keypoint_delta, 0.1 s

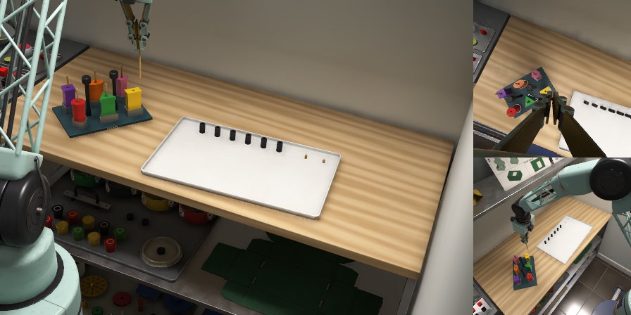R -228 868 1800, 4 98 19, 99 -1 -16, 4. Base. Camera 1987, 4 57 82, 100 -7 0

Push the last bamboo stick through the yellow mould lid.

R488517506504499501495499502 B500500500
